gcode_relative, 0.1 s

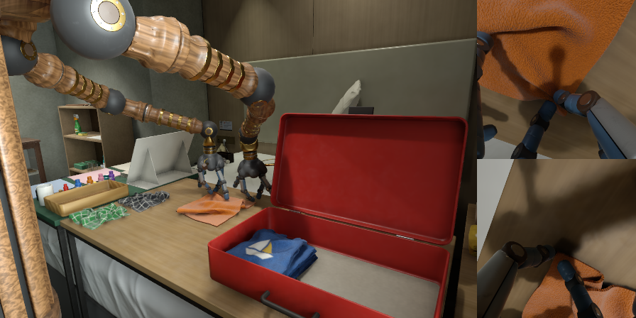R 825 -8 31, 10 -2 -99, -97 24 -11, 13, tips 0 -17 179, 146 0 157, 0 16 179, -146 0 157. L 767 198 39, 0 0 -100, -97 23 0, 2, tips 0 8 179, 116 0 177, 0 -14 179, -116 0 177. Base. Camera -184 -768 502, 75 63 -23, 64 -77 -4

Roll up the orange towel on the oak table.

T1 G91 G1 X0.0 Y0.0 Z0.0 A0.0 B0.0 C0.0 S13.1
T2 G91 G1 X0.0 Y0.0 Z0.0 A0.0 B0.0 C0.0 S0.0
